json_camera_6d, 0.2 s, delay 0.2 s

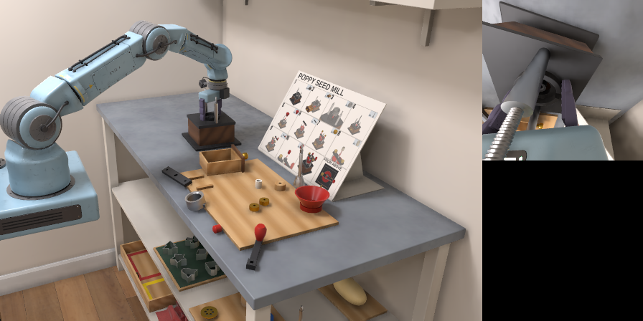R -84 -174 1747, -2 91 40, 63 -30 72, 72. Camera 644, 2 -92 -40
{"arm": {"position": [-0.084, -0.174, 1.747], "rotation": [-0.778, -0.267, 0.569, 0.628, -0.304, 0.716], "gripper": 0.072}}

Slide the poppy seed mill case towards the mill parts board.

{"arm": {"position": [-0.086, -0.174, 1.746], "rotation": [-0.777, -0.268, 0.569, 0.629, -0.304, 0.716], "gripper": 0.072}}
